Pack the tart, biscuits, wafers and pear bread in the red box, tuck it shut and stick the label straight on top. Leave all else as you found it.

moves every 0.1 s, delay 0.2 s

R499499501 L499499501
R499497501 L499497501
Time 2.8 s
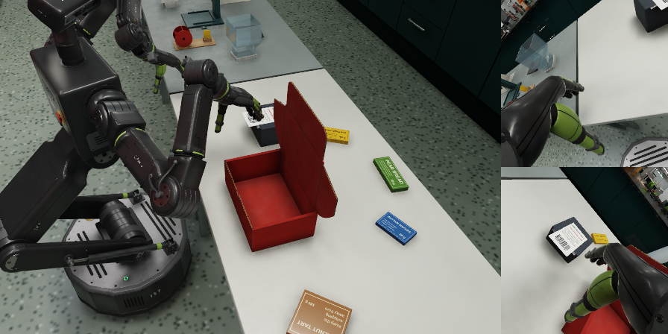C544 R489677478501600500581499558096t515488623i521606624m504606625r487607622l472604602e456675405 L432691543500600499419500441096t515512623i521394624m504394625r487393622l472396602e394625602

R500490501e500492500 L500491501e501491499
R500482501e499484500 L500483501e501483499
R500476501e500478500 L500476501e500478499
R499474501e501477500 L499474501e499478499
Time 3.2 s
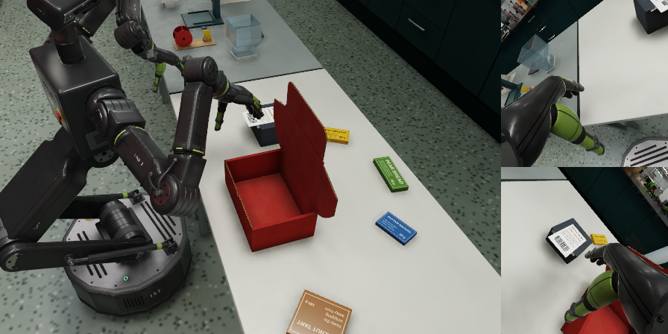C544 R489674478500600500581499558096t515488623i521606624m504606625r487607622l472604602e456673405 L432688543500600499419500442096t515512623i521394624m504394625r487393622l472396602e394623602

R499476501e500479500 L499477501e500479499
R499479501e500481500 L500479501e501479499
R500479500e499481500 L500479500e501479499
R500479500e500481500 L499479500e501480499
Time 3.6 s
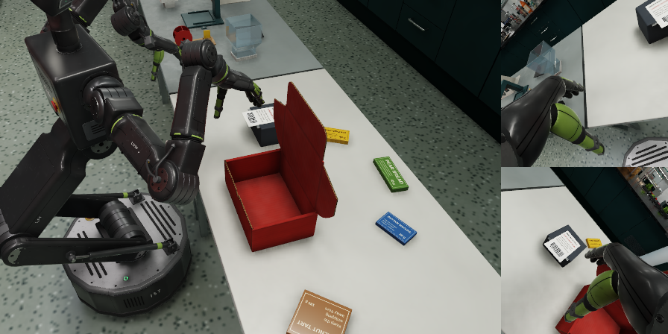C544 R489664478500600500581499558096t515488623i521606624m504606625r487607622l472604602e456663405 L432678543500600499419500441096t515512623i521394624m504394625r487393622l472396602e394614602

R499481501e499482500 L499481501e501481499
R499486501e498486499 L499487501e503483499
R499494501
hold
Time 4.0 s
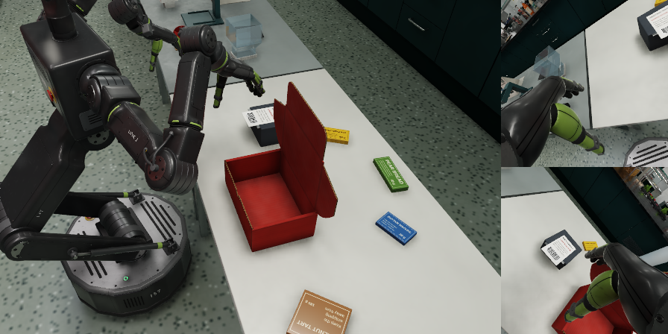C544 R489656478500600500581499558096t515488623i521606624m504606625r487607622l472604602e456654405 L432669543500600499419500441096t515512623i521394624m504394625r487393622l472396602e394605602

hold
hold
hold
B500499499
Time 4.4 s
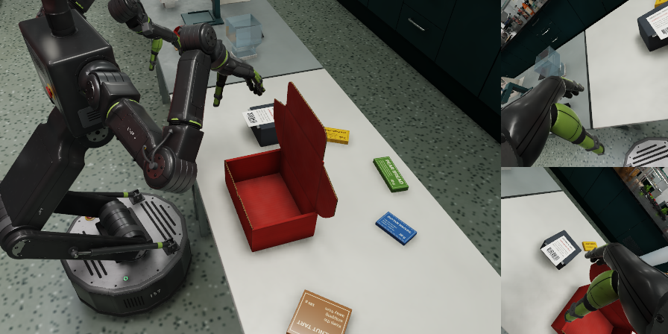C544 R489655478500600500581500558096t515488623i521606624m504606625r487607622l472604602e455653405 L432669543500600499419500442096t515512623i521394624m504394625r487393622l472396602e394603602

B502494492
B504486480
B506478466
B507469455
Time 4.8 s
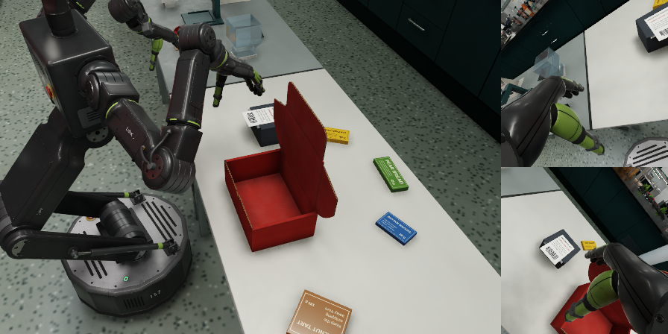C544 R489655475501600500582499557096t515488623i521606624m504606625r487607622l472604602e455653403 L433669542501600499418500443096t515512623i521394624m504394625r487393622l472396602e396603601

B509462445
B510456437
B510452431
B511448425
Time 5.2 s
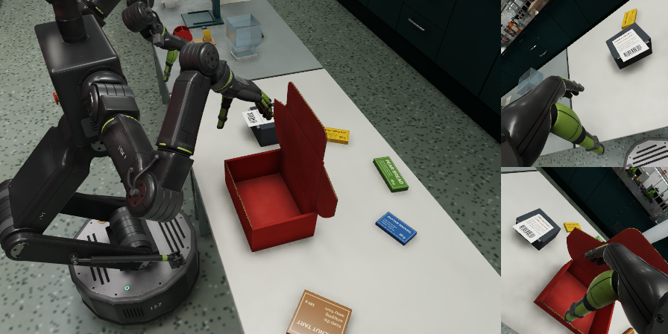C544 R495655448501600500590499544096t515488623i521606624m504606625r487607622l472604602e451653385 L449669522500600499411500455096t515512623i521394624m504394625r487393622l472396602e417603588

B511448424
B511447422
B511449426
B511452430
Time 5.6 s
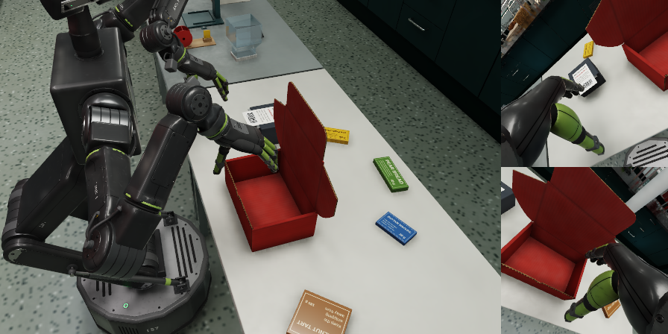C544 R495655405500600500597500523096t515488623i521606624m504606625r487607622l472604602e438653354 L467669487500600499403500476096t515512623i521394624m504394625r487393622l472396602e450603560

B509457438
B508463446
B507469455
L499499502 B506477466
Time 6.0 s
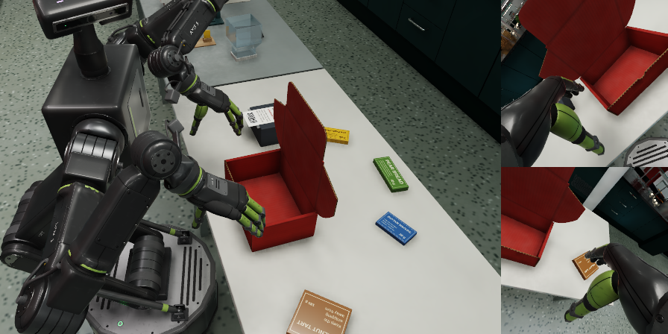C544 R486655367500600500600500503096t515488623i521606624m504606625r487607622l472604602e419653328 L475669454500600499400500496096t515512623i521394624m504394625r487393622l472396602e474603528

B504486479
hold
hold
hold
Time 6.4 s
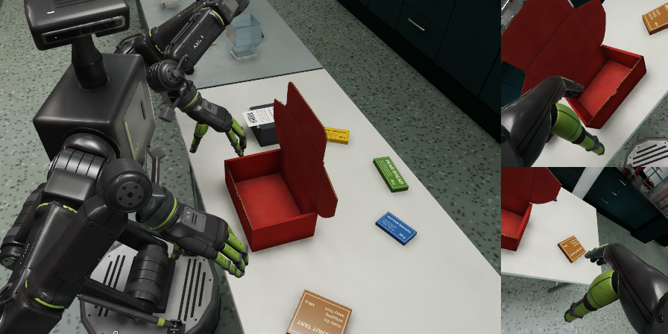C544 R480655351501600500600499494096t515488623i521606624m504606625r487607622l472604602e408652316 L477669438500600500400500506096t515512623i521394624m504394625r487393622l472396602e484603509

hold
hold
hold
hold
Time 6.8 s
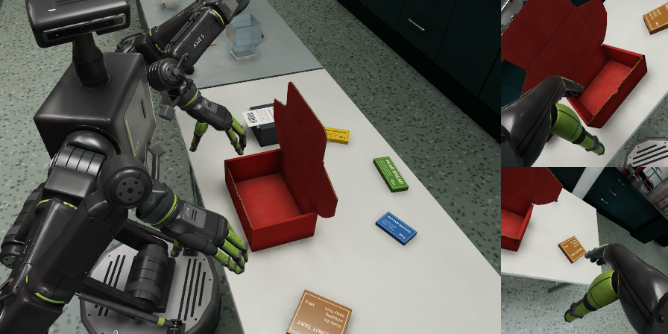C544 R480655353501600500600499494096t515488623i521606624m504606625r487607622l472604602e408652317 L477669439500600499400500505096t515512623i521394624m504394625r487393622l472396602e484603509

hold
hold
hold
hold
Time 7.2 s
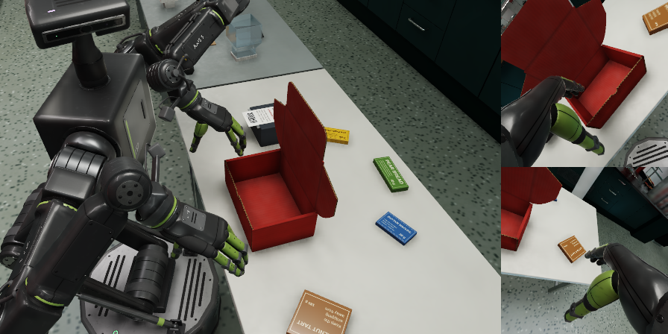C544 R480655352501600500600499494096t515488623i521606624m504606625r487607622l472604602e408653316 L477669439500600499400500505096t515512623i521394624m504394625r487393622l472396602e484603509

R500500501
R500501503502499501500
R499503507503498503500
R499504509505497504500
R498506512507497505500
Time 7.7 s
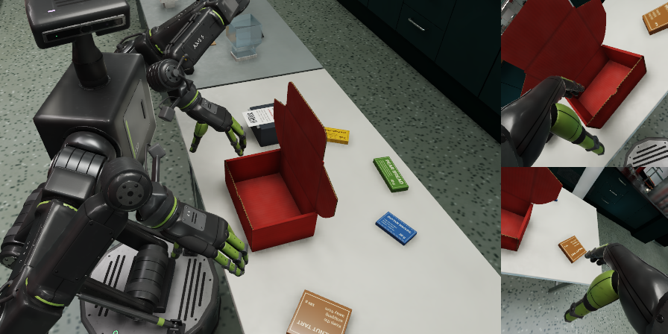C544 R480656353500600501600500495096t515488623i521606624m504606625r487607622l472604602e408653316 L477669439500600499400500505096t515512623i521394624m504394625r487393622l472396602e484603509

R498508515508496506500
R497509517510495508500
R496508519513495509500
R494508522514495511500
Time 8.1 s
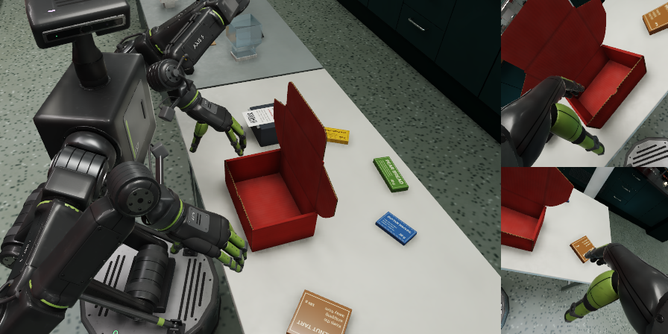C544 R479659358492599510600508500096t515488623i521606624m504606625r487607622l472604602e408652316 L477669439500600499400500505096t515512623i521394624m504394625r487393622l472396602e484603509

R493507524516495512500e503502500
R493505525518496513500e505505500
R492503526520496514500e503503500
R492501526522497515500
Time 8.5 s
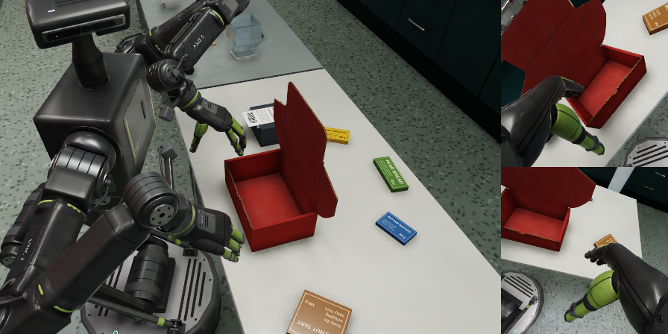C544 R476662368475592529597522511096t515488623i521606624m504606625r487607622l472604602e409652316 L477669439500600499400500505096t515512623i521394624m504394625r487393622l472396602e484603509

R492497526524498517500
R493493524525499518500
R496488522526501520500e502501500
R500485520527503521500e503503500
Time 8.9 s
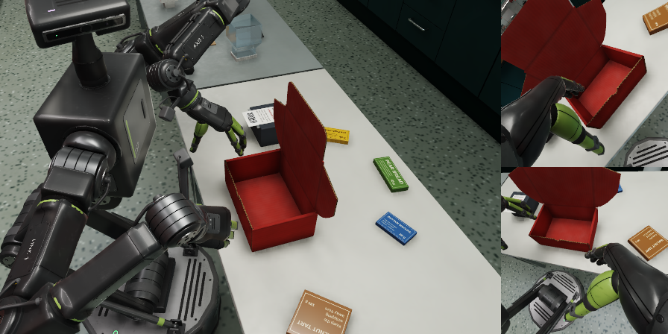C544 R472662380454570555589538526096t515488623i521606624m504606625r487607622l472604602e410652316 L477669439500600499400500505096t515512623i521394624m504394625r487393622l472396602e484603509

R505481516528505522500e503503500
R510480510529507524500
R516479504529509525500
R523480498529511526500e500503500
